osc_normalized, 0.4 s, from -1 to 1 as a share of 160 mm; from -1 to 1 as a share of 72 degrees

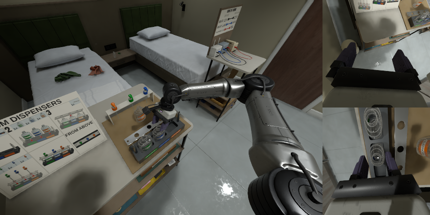R 434 -302 146, 4 41 -91, 99 -11 0, 45. L 335 399 327, 61 -48 -63, -57 -82 7, 94. Base. Head -49 47. Camera 212 -60 624, 44 -51 -74, -76 -66 0

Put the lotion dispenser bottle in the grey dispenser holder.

[0.214, -0.017, 0.177, 0.010, -0.024, -0.298, -0.04, 0.000, 0.000, 0.000, 0.000, 0.000, 0.000, -1.00, 0.000, 0.000, 0.000, 0.000, 0.000]
